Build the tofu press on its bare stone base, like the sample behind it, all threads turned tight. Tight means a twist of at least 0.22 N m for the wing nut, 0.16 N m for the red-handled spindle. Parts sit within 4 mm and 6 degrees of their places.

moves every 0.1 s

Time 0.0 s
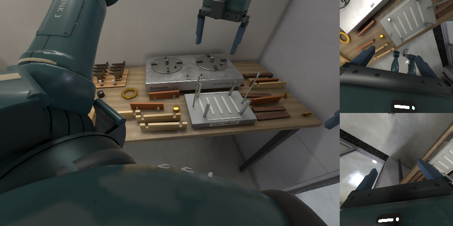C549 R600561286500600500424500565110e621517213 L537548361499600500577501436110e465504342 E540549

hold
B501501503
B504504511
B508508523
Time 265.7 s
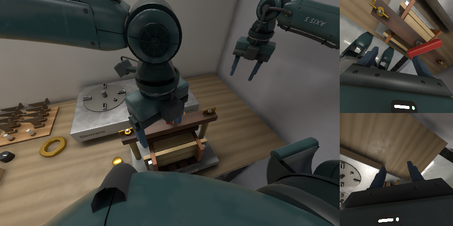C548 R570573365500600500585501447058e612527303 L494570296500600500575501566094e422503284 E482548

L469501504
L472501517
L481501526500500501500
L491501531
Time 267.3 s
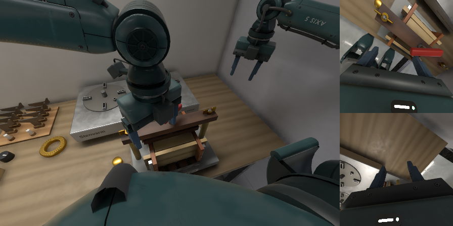C548 R570573365500600500585501447058e613527303 L490571296499600500575501566094e419502283 E482548

L473501517
L481501526
L493501531
L506500530
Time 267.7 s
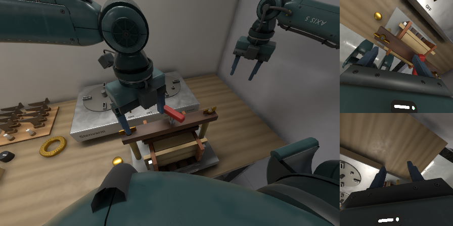C548 R570573365500600500585501447058e613527303 L485571307499600499575501566093e414506282 E482548

L518501523
L526501514
L530501501
L530500488e524494505
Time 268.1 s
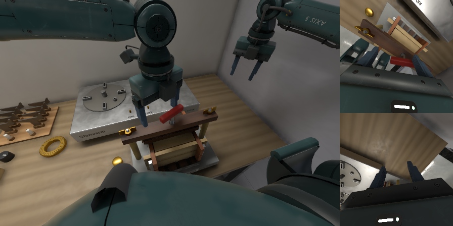C548 R570573365500600500585500447058e613527303 L495571311499600499575501566093e424507287 E482548

L523500477e516491500
L513500470
L501501469
L487500473
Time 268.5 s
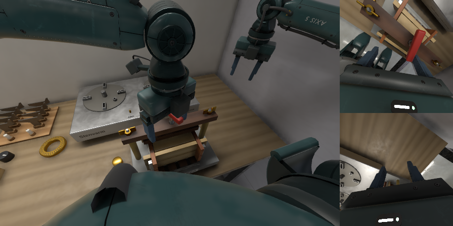C548 R570573365500600500585501447058e612527303 L499571299499600500575501566094e427504286 E482548

L477501482
L470501493
L470501506
L473501519
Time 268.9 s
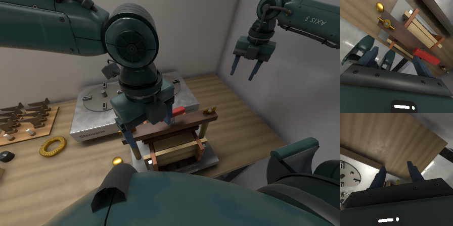C548 R570573365500600500585501447058e613527303 L487572298499600500575501566093e416504283 E482548

L482501527
L493500531e502504503
L507500529e514502508
L519500523e523502511
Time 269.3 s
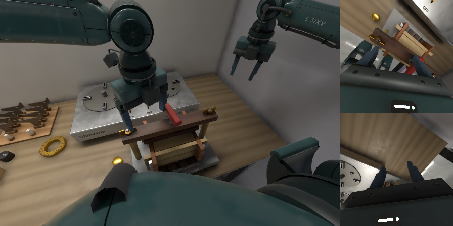C548 R570573365500600501585501447058e613527303 L486572310499600499575501566093e416507284 E482548

L528501512e527502511
L531501500e527500509
L529500487e522497505
L523500476e515494501
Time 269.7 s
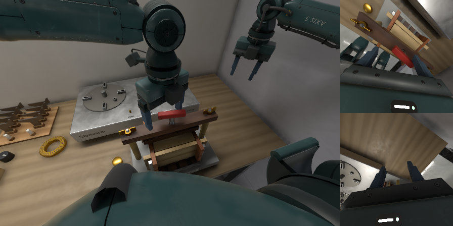C548 R570573365500600500585500447058e613527303 L498572308499600500575501566093e427506287 E482548

L512501470e504493498
L499501469e493493495
L486500474e483495493
L476500483e475497491
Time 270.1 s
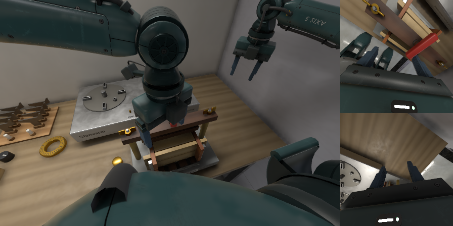C548 R570573365500600500585501447058e612527303 L496573297499600500575501566094e425504285 E482548

L470501495e472500490
L469501507
L474501519
L482501528
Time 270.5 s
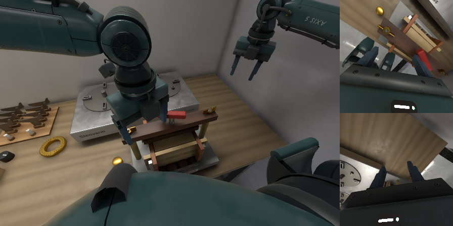C548 R570573365500600500585501447058e613527303 L485573301499600500575501566093e414505282 E482548

L495501531
L508501529
L520500522
L528500512
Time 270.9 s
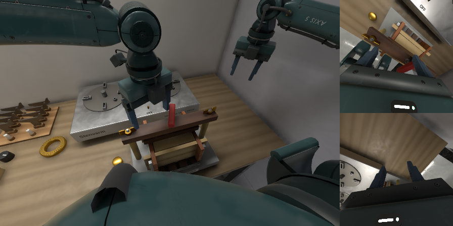C548 R570573365500600500585501447058e613527303 L489573312499600499575501566093e419508285 E482548

L525500508
L512500513
L509500510
L521501497e519496503
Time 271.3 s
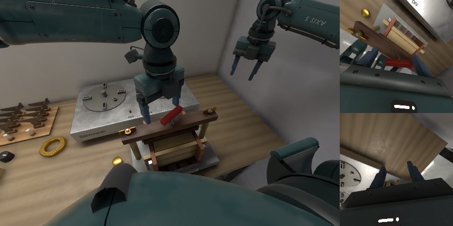C548 R570573365500600500585500447058e613527303 L496573315499600499575501566093e426509288 E482548

L526500489
L516500492
hold
L499500500
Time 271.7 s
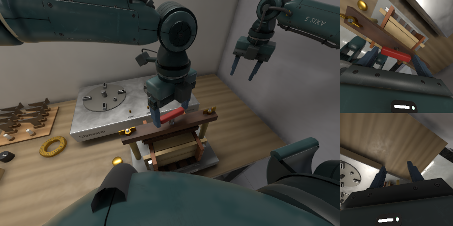C548 R570573365500600500585501447058e613527303 L502573313499600500575501566093e432508289 E482548

hold
hold
hold
hold
L500501500500504500497
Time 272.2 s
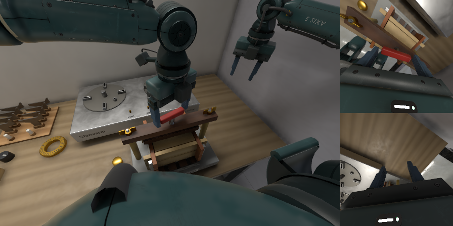C548 R570573365500600500585501447058e613527303 L502573312499600500575501566093e432508289 E482548

L501501500500508500500
L501501499499509499500
L501501499499508499500
L500501500500505500500
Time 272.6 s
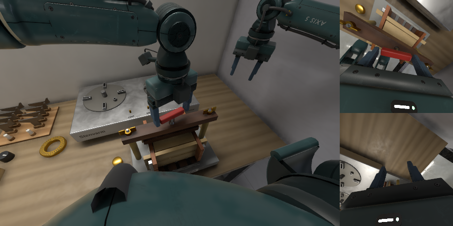C548 R570573365500600500585501447058e613527303 L502574312500600499583501556090e431509290 E482548

hold
hold
L500500500500500500497
hold
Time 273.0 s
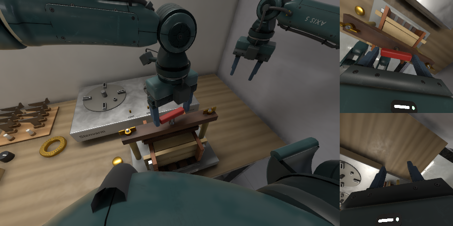C548 R570573365500600500585501447058e613527303 L502574312500600499583501555087e431509290 E482548

L500500500500500500497
hold
L500500500500500500497
hold
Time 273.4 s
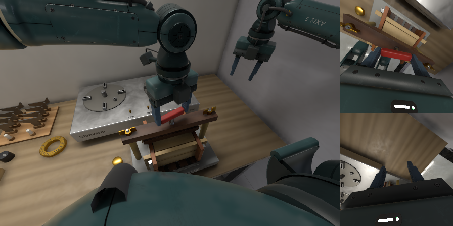C548 R570573365500600500585501447058e613527303 L502574312500600499584501555081e431509290 E482548

L500500500500500500497
hold
L500500500500500500497
hold
L500500500500501500500
L500500500500509500500
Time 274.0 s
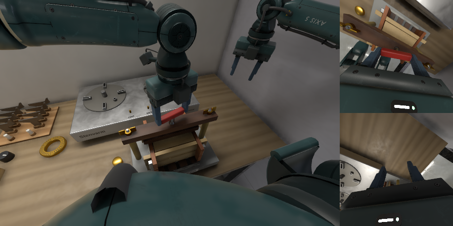C548 R570573365500600500585501447058e613527303 L502574312500600499584501555080e431509290 E482548

L500500500500517500500
L500500500500521500500
L500500500500521500500
L500500500500521500500
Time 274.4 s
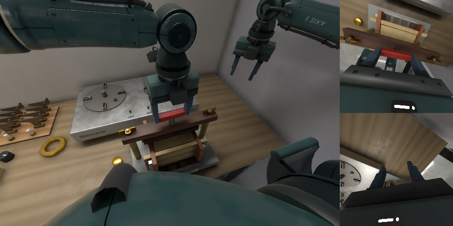C548 R570573365500600500585501447058e613527303 L502574312499600499595501531080e431511290 E482548

L500499500500520500500
L500500500500514500500
L500500500500507500500
hold
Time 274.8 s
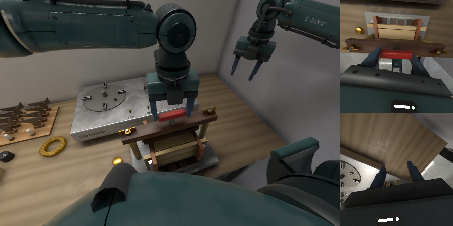C548 R570573365500600500585501447058e613527303 L502574312500600499599501514081e430513291 E482548

L501500500500502500507
hold
hold
L500500500
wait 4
L500500500500502500511
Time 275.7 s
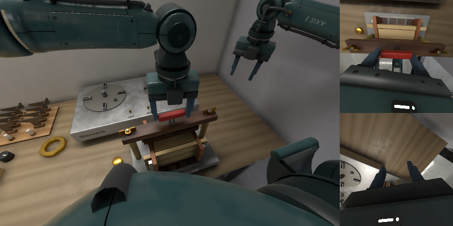C548 R570573365500600500585501447058e613527303 L502574312500600499599501513082e430513291 E482548

hold
hold
hold
L500497500
L500492500e501493498
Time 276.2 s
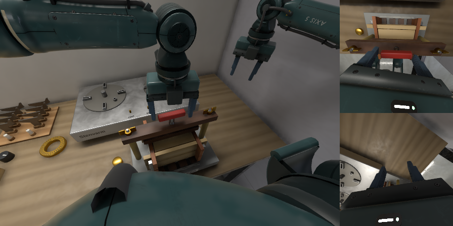C548 R570573365500600500585501447058e613527303 L502573312500600499599501511092e430513291 E482548

L499482500e500487495
L498470499e499486494
L491463498e493485492
L479462497e483484489
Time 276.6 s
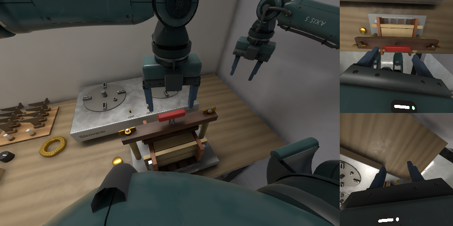C548 R570573365500600500585501447058e612527303 L501562312499600500599501511092e429507288 E482548

L466471495e471488486
L455484492
L449497491
L448503491
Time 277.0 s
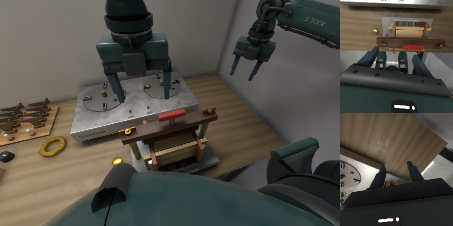C548 R570573365500600500585501447058e613527303 L483554309500600500599500511092e413505282 E482548

L448506491
L448507491e457509474
L450507492e462508472
L456505493
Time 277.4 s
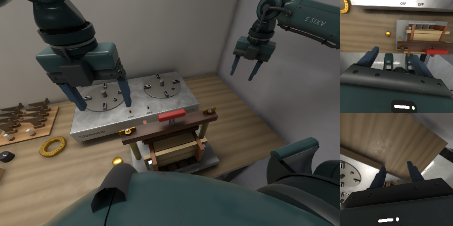C548 R570573365500600500585501447058e613527303 L461557305500600500599500511092e395509271 E482548

L465504494
L477503496
L488502498
hold
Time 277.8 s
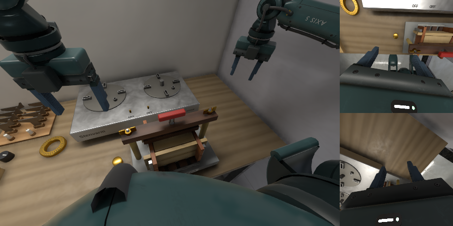C548 R570573365500600500585501447058e613527303 L450558304500600499599500511092e387512264 E482548

hold
L500500500
hold
hold
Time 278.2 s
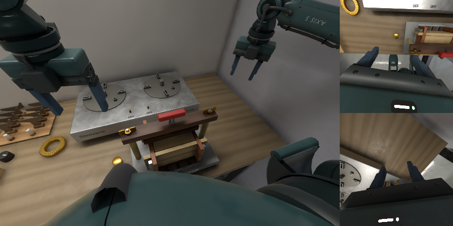C548 R570573365500600500585501447058e613527303 L450558304500600499599501511092e387512264 E482548

hold
hold
hold
hold
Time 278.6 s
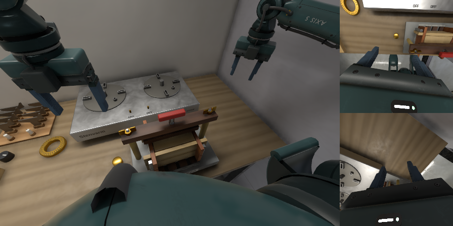C548 R570573365500600500585501447058e613527303 L450558304500600499599501511092e387512264 E482548

done
